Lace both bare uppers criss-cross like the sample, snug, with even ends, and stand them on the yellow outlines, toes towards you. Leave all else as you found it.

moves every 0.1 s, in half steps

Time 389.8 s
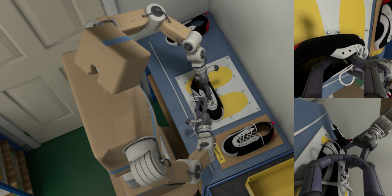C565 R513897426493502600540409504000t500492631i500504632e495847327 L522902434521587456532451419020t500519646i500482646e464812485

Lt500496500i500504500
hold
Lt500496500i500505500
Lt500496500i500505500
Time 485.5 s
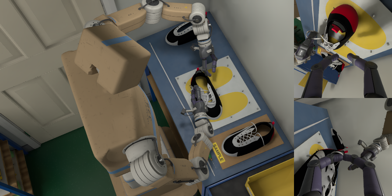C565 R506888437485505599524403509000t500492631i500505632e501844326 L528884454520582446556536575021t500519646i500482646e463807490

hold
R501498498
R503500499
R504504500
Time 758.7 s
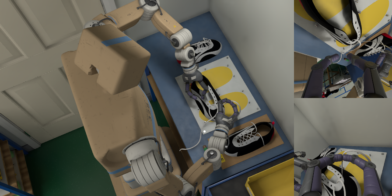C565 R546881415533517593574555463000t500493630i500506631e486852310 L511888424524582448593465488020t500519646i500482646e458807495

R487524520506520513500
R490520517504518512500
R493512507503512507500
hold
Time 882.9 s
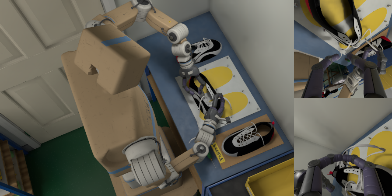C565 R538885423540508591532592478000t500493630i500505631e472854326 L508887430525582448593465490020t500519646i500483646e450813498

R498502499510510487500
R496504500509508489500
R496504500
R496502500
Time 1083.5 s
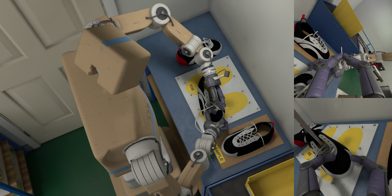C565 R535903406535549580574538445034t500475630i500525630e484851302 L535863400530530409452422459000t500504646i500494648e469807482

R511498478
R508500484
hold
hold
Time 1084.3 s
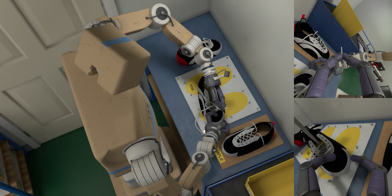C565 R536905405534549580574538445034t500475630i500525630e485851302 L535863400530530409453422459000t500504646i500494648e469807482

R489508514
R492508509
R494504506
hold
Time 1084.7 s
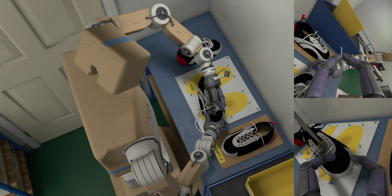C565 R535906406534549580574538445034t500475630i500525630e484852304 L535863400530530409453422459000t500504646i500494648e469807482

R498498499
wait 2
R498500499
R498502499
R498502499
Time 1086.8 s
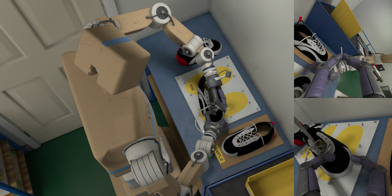C565 R535907406534548581574539445034t500474630i500525630e484852305 L536860397530530409452422459000t500504646i500494648e470805481

L499490495
L500488493
L501490494
L500490496
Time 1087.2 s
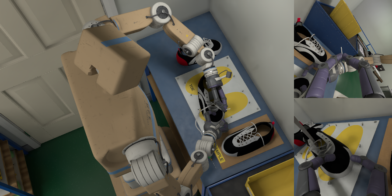C565 R535907406534548581574539445034t500474630i500525630e484852305 L536858396530530409452422459000t500504646i500494648e471804481

L500490496
Rt500502501 L499490495
L500490493
L501488494
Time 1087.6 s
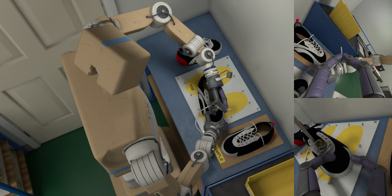C565 R535907406534548581574539445034t500474630i500525630e484852305 L537857395530530409452422459000t500504646i500494648e471804481

L501488494
R498502499 L499490495
L499490495
L500490496
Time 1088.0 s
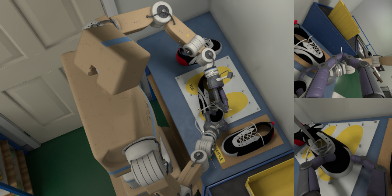C565 R535907406534548581574539445034t500475630i500525630e484852305 L537855394530530409453422458000t500504646i500494648e472803481

L501490494
Rt500501501 L500490493
L500488493
L499488495
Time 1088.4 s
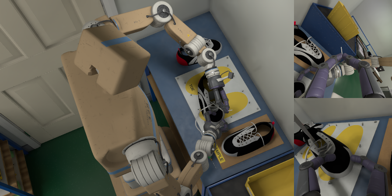C565 R535907406534548581574539445034t500475630i500525630e484852305 L538853393530530409453422459000t500504646i500494648e472802480

L500490496
L500490496
L501488494
L500488493
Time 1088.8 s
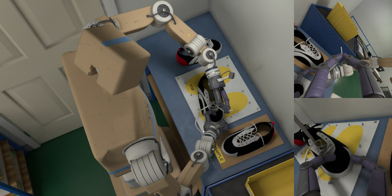C565 R535907406534548581574539445034t500475630i500525630e484852305 L538852392530530409452422459000t500504646i500494648e473801480

L500490493
L500490493
L500488493
L496500502
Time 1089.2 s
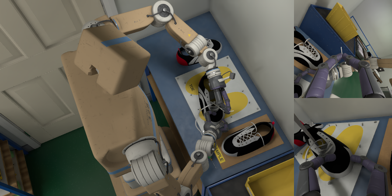C565 R535907406534548581574539445033t500475630i500525630e484852305 L539850391530531409453422458000t500504646i500494648e473800479

L495502504
Rt500499500
hold
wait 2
L497500501
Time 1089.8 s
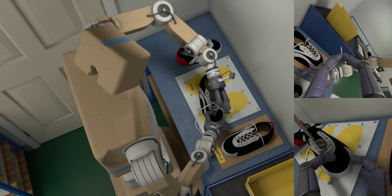C565 R535907406534548581574539445034t500474630i500525630e484852305 L539851391530530409452422459000t500504646i500494648e473800480

R496502500 L496502502
hold
R496504500
L497498501
hold
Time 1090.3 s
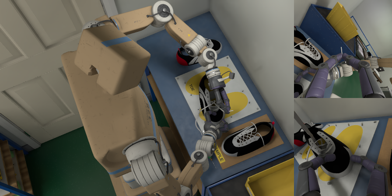C565 R535907406534548581574539445034t500474630i500525630e484852305 L538852391530530409452422459000t500504646i500494648e473801480

R494500499 L497498505500502500500
R488490493 L488498530499510497500
R484478488 L478498559499516497500
R489478491 L470496583501520498500
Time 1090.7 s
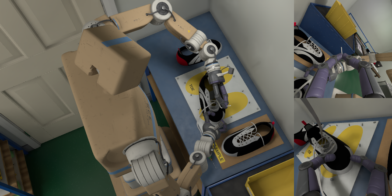C565 R533905405534549580574538445034t500474630i500525630e483852302 L536852399523530407449423462000t500504646i500494648e471800482

L470496587500520500500
Re484506511 L480498563500514500500
Re465512523
Re456512529 L497496501
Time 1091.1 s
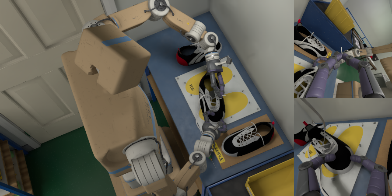C565 R533904405534549580574538445034t500474630i500525630e479853303 L533852410516530406446423466000t500504646i500494648e469799486

Re456510534 L498496496500502500500
Re457508539
R496496500496498500500t500505500i500495500e459506540 L496498502
R474482496472494497500t500502499i500498499e461504525 L493496538504500505500
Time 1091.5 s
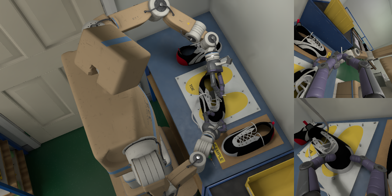C565 R532904405534551579575537445030t500477630i500523630e469855311 L533852411515530406446423467000t500504646i500494648e469799486

R448466489445488494500t500503500i500497500 L487494574505498510500
R433464487429480497500t500500499i500498499 L485492594506496513500
R428474487426474499500t500502500i500498500 L488494589507494516500
R435492488430466504500t500500499i500498500 L495496558
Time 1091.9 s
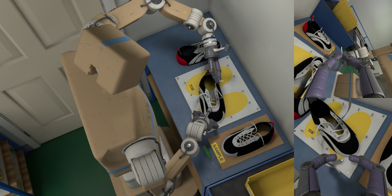C565 R519899402524582551584509447026t500478630i500521630e467855314 L531851429515536408455420461000t500504646i500494648e465795492

R436506486431460509500t500502501i500499501 L498496527503498507500
R443520486439458512500t500501500i500498500 L497498505
R448524489445460513500i500500501
R466516494466474510500
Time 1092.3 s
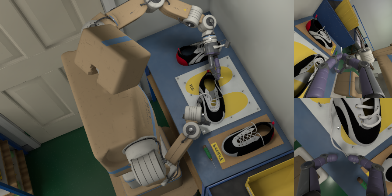C565 R507904399506598519596499471024t500479630i500520631e471853329 L531851431515537408456419461000t500504646i500494648e464794493

R486504496485490505500
hold
hold
L499496497
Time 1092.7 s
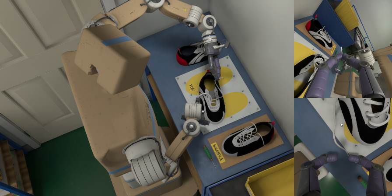C565 R507904399505599516596500472024t500479630i500520631e471853332 L531851431515537408456419461000t500504646i500494648e464794493

hold
hold
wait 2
R500500496 L497496493
hold
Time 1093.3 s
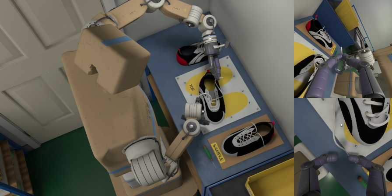C565 R507904399505599516596500472024t500479630i500520631e471853332 L531851431515537408456419461000t500504646i500494648e464794493

hold
hold
hold
R493502519505496499500
R488506539511490497500
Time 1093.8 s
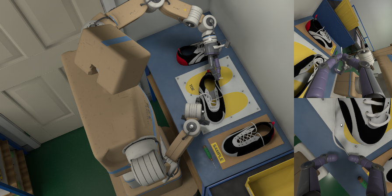C565 R507905400505598517596500473024t500479630i500520631e472853332 L531851430515537408456419461000t500504646i500494648e464794493

R484510556515488498500
R485512563518488497500
R485514559515490498500
R487516544511494497500
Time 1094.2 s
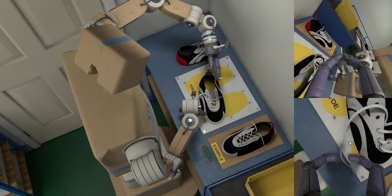C565 R504908413505596527598500481024t500479630i500520631e476851334 L531851430515537408456419461000t500504646i500494648e464794493

R493518524507496500500
R497522505
R498518496
R497512493
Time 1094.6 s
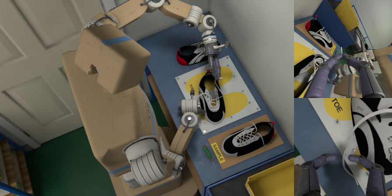C565 R503913416505595530598500483024t500479630i500520631e478851335 L531851430515537408456419461000t500504646i500494648e464794493

R492504490
R485498486
R480498483
R478500482
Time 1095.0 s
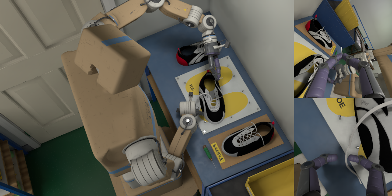C565 R501913414505595530598500483024t500479630i500520631e477852332 L531851430515537408456419461000t500504646i500494648e464794493

R482502484 L499498497
R483504485
R490502489
hold
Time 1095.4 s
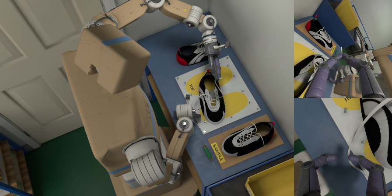C565 R498914412505595530598500483024t500479630i500520631e475853329 L531851430515537408456419461000t500504646i500494648e465794493

R499498497
hold
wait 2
R498496499
R498494496
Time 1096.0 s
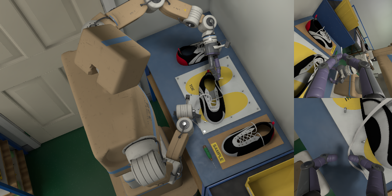C565 R498914412505595530598500483024t500479630i500520631e475853329 L531851430515537408456419461000t500504646i500494648e465794493

R498494492
R499496483
R498498480
R498500480
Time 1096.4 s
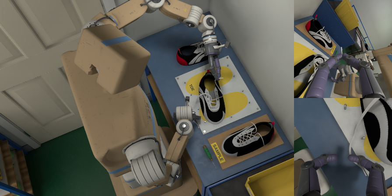C565 R497914409505595530599500483024t500479630i500520631e474853327 L531851430515537408456419461000t500504646i500494648e465794493

R499500486
R500500493
hold
hold
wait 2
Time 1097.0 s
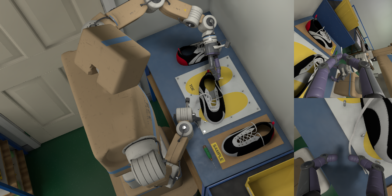C565 R497914408505595530598500483024t500479630i500520631e474854326 L531851430515537408456419461000t500504646i500494648e465794493

hold
R499500497
hold
R495500497
R491500495
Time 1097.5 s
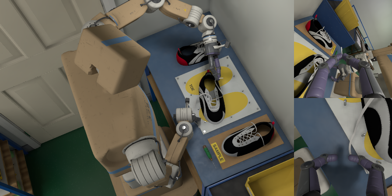C565 R497915408505595530599500483024t500479630i500520631e474854326 L531851431515537408456419461000t500504646i500494648e465794493

R490500494
R490500494
R489500495
R489500495i500500499
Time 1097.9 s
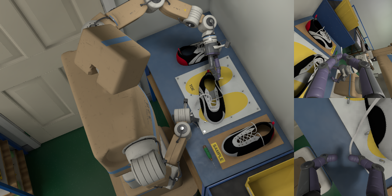C565 R495915407505595530598500483025t500479630i500520631e473854325 L531851430515537408456419461000t500504646i500494648e465794493

R489500495
R490500494
R488498493
R487498494
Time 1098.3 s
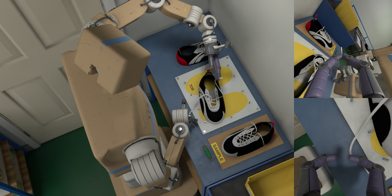C565 R493915406505595530599500483024t500479630i500520630e473854324 L531851431515537408456419461000t500504646i500494648e465794493

R490498496i500500501
R495500497
hold
Ri500499501
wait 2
R498498499
